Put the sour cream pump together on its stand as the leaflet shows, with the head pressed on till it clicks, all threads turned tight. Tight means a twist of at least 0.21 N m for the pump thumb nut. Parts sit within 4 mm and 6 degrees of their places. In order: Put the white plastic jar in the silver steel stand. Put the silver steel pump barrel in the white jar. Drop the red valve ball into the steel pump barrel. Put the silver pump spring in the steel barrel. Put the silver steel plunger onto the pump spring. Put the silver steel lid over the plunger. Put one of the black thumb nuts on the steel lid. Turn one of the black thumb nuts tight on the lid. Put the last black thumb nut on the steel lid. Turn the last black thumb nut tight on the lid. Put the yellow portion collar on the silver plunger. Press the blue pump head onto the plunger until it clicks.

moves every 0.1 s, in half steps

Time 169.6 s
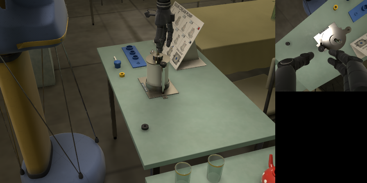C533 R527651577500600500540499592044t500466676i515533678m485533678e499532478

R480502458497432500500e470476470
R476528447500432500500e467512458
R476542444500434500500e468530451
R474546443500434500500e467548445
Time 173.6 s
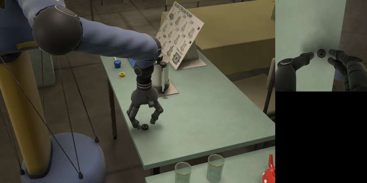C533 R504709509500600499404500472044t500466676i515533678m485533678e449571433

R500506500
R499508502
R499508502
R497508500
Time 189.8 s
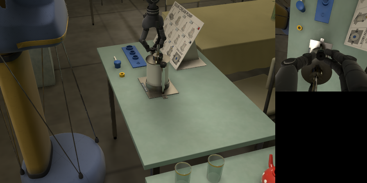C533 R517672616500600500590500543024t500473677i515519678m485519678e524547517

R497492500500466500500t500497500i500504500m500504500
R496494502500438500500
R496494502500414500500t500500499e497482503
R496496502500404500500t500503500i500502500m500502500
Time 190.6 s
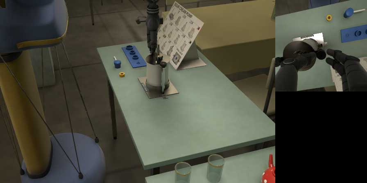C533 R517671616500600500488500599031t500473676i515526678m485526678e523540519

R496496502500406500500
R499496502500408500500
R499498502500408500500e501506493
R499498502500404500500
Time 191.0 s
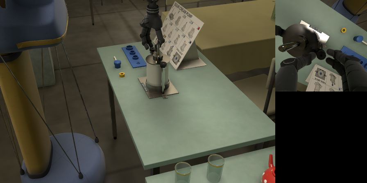C533 R517671616500600499427500569031t500473676i515526678m485526678e523538520

R497498500500402500500e498492499
R496498502500402500500
R497498503500402500500e498484506
R499496502501402498500
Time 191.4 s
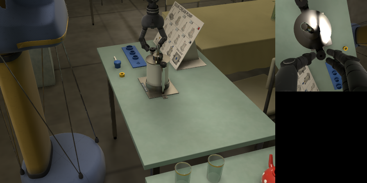C533 R517671616500600499400500502031t500473676i515526678m485526678e523535522

R499496502503402500500e495482503
R497498500500402500500
R497498503500400500500
R497498503500400500500e498484506
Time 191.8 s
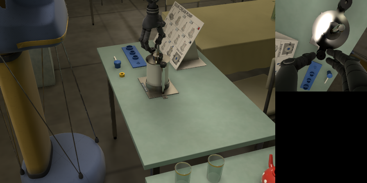C533 R517671616500600499425500434031t500473676i515526678m485526678e522531523

R499498502500402500500
R496496502500402500500
R496496502502402501500e496484502
R497496500502402501500
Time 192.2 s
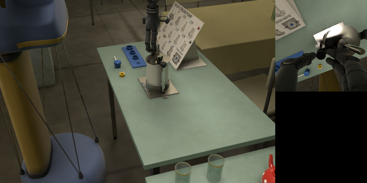C533 R517671616500600500488500401031t500473676i515526678m485526678e522527526

R499498502500402500500
R499500502500402500500e498486509
R497500503501402498500
R497500503501402498500e497482507
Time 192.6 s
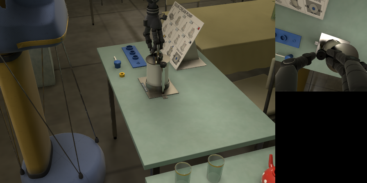C533 R517671616500600500558500419031t500473676i515526678m485526678e521523528

R497500500500400500500
R497500500500402500500e497482510
R497500500500402500500
R497500503500408500500
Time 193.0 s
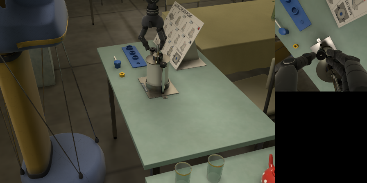C533 R517672616500600499598499478031t500473676i515526678m485526678e521519531

R497500503500442500500
R497498500500480500500
hold
hold
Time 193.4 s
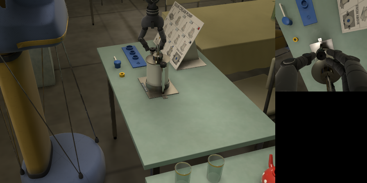C533 R517672616500600500600500495031t500473676i515526678m485526678e520518532

Rt500504500i500495500m500495500
Ri500494500m500494500
Rt500504501m500494500
R499498502500502500500t500499500i500494500m500494500
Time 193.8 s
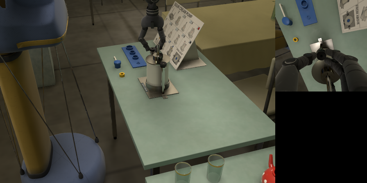C533 R517672616500600500600500495023t500475677i515521678m485521678e520518532

R499498502500504500500i500494500m500494500
R499498502500508500500i500499499m500494499
R497498503500522500500t500506498i500497498m500497498e500504497
R496498502500540500500t500514496i500492497m500493497
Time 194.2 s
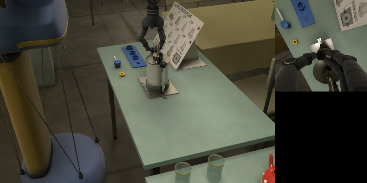C533 R517672616500600500598500482021t500475676i515519678m485518678e520518532

R496498502500566500500t500516495i500490497m500491496
R499498502500586500500t500515495i500489496m500489496e504522485
R499498502500596500500t500516494i500488495m500488495
R499496502498598499500t500518493i500487495m500487495
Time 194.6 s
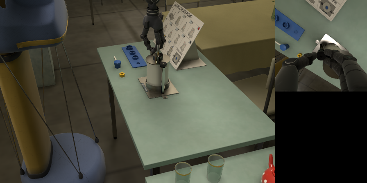C533 R517672616500600500569500427019t500476676i515518678m485518678e521522529

R499496502498598499500m500486495e504524485
R499498502500598500500t500519493i500487495
R499496502500598500500e503520484
R499496502500596500500
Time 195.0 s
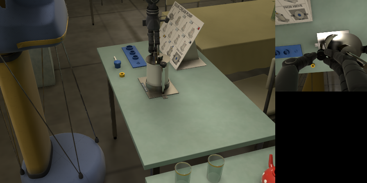C533 R517672616500600500503500400019t500476676i515518678m485517678e522526526

R499498502497596500500
R500496500497598500500e503522487
R500496500498598499500
R498498499498598499500e501518486
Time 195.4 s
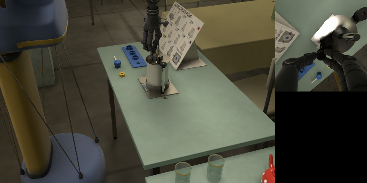C533 R517672617500600500436500423019t500476676i515518678m485517678e523531524

R498496499500598500500
R498496499500598500500
R498496499498598499500e502518488
R497496500497596500500
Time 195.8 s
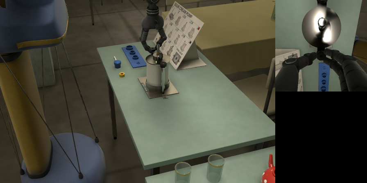C533 R517672617500600500401500485019t500476676i515518678m485518678e523535522

R497496500497596500500e502518491
R497496500498598499500
R497496500498598499500e501520486
R497496500500598500500e500518487
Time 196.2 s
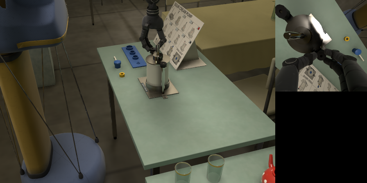C533 R517672616500600500416500555019t500477676i515518678m485518678e523539520

R497498500500598500500
R497496500500598500500e499518492
R497496500499598502500
R497496500499596502500e499516494
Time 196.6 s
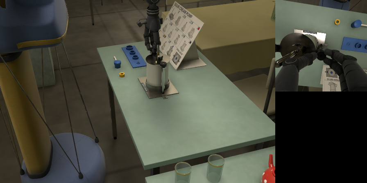C533 R517672616500600500474500597019t500477676i515519678m485518678e523542518

R496496502498596499500
R496496502498598499500
R496496502500598500500e499516492
R496496502500598500500
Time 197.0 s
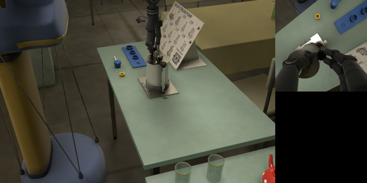C533 R517672616500600500537500593019t500477676i515519678m485518678e524546517

R497496503500598500500
R499496502500598500500e499520489
R499496502500586500500
R497496503500548500500
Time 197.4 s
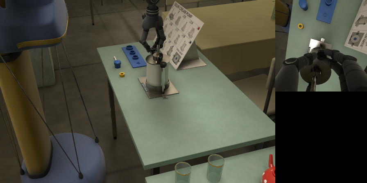C533 R517672616500600500590500544019t500477676i515519678m485518678e524549516

R499496502500516500500
hold
Rt500516494i500488496m500487495
Rt500510497i500492498m500491497
Rt500503499i500498499m500498499
R499496502500498500500t500499500i500501500m500501500
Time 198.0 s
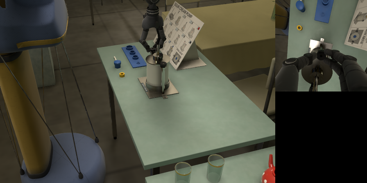C533 R517672616500600500591500541020t500476677i515519678m485518678e524550516

R499498502500496500500t500498500i500503500m500502500
R497496500498492499500t500497500i500504500m500503500
R497494500498480499500t500496500i500506500m500506500
R497492503500462500500m500507500e498490496
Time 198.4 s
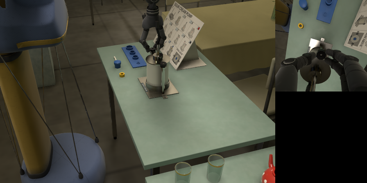C533 R517672616500600500586500552030t500471677i515524678m485523678e524549516

R497494503500434500500t500500499e498486496
R496494502500412500500t500501500
R497494500500404500500e497486497
R499496502500402500500
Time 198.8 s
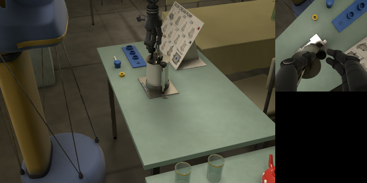C533 R517671616500600500538500593032t500472677i515526678m485527678e523546517

R499498502500402500500e498484506
R499498502500402500500
R499496502500402500500
R496496502500402500500e499486502
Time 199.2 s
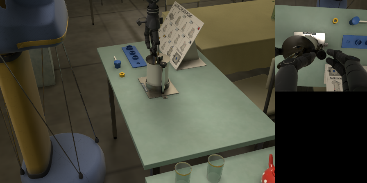C533 R517671616500600500466500594032t500472677i515526678m485527678e523542518

R496498502500402500500
R497498503500402500500e499484502
R499498502500402500500
R499496502500402500500e497482503
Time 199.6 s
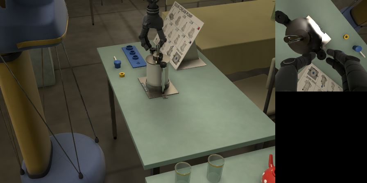C533 R517671616500600499416500555032t500472677i515526678m485527678e523539520

R496498502500402500500
R497498500500402500500e497484503
R499496502501402498500
R499496502501402498500e496482505
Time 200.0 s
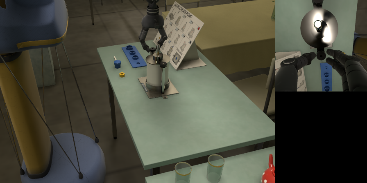C533 R517671616500600500403500476032t500472677i515526678m485527678e523534521

R496498502500402500500
R497498503500400500500
R497498503500402500500e497486503
R499496502500402500500
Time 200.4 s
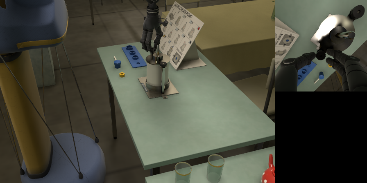C533 R517671616500600499444500417032t500472677i515526678m485527678e522531524

R497496500500402500500e496482505
R497498500502402501500
R499498502502402501500e496482505
R497498503500402500500
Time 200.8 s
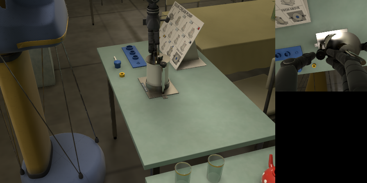C533 R517671616500600500506500400032t500472677i515526678m485527678e522526526

R496498502500402500500
R496500502500402500500e498486506
R499500502500402500500
R499500502500402500500e497482510
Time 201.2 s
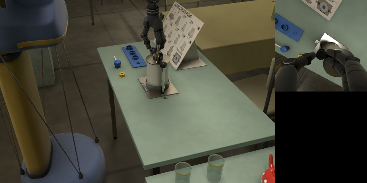C533 R517672616500600499577499436032t500472677i515526678m485527678e521522529

R499500502502402501500
R496500502502402501500e497484507
R497500500501420498500
R497500503501458498500
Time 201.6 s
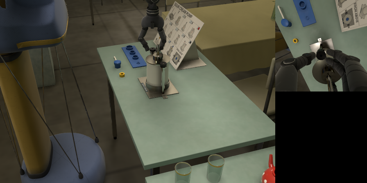C533 R517672616500600500600500494032t500472677i515526678m485527678e520518532

R499498502
hold
hold
R496498502t500506500i500495500m500494500
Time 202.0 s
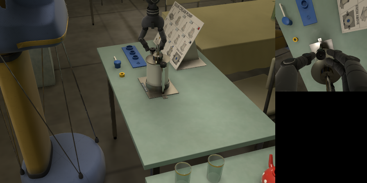C533 R517672616500600500600500495032t500472677i515526678m485527678e520518531

hold
Rt500506500i500495500m500494500
R499498502500502500500t500500499i500495500m500494500
R499498502500504500500i500495500m500494500
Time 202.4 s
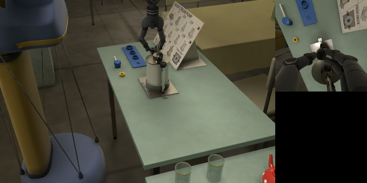C533 R517672616500600500600500495023t500475677i515521678m485520678e520518531

R499498502500508500500i500500499m500494499
R499498502498522499500t500506499i500497499m500498499
R496498502498540499500t500514496i500492497m500494497
R496498502500566500500t500516495i500490497m500492497e502514491
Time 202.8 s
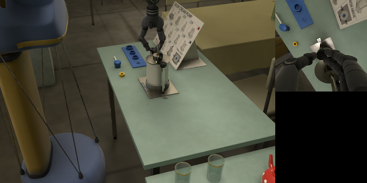C533 R517672616500600500596500472020t500476677i515519678m485517678e521520531

R499498502500588500500t500517494i500488496m500490496
R500496503500596500500t500518493i500486495m500489495
R500496503500598500500t500519492m500489495
R502498501500598500500e503522487
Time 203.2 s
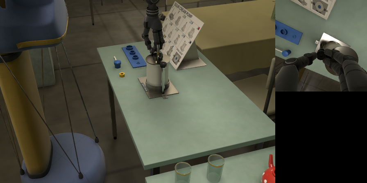C533 R516672616500600500555500416018t500476676i515519678m485516677e521524528

R502496501498598499500
R502496501497598500500
R502496501498598499500e503522484
R501496498498598499500
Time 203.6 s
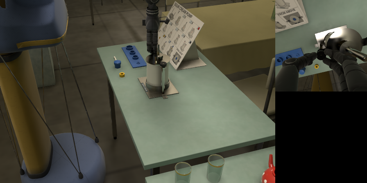C533 R516672616500600500486500401018t500476676i515518678m485516677e522528526

R501496498498598499500e502520488
R501496498500600500500
R501496498500598500500e500518484
R500496497498598499500
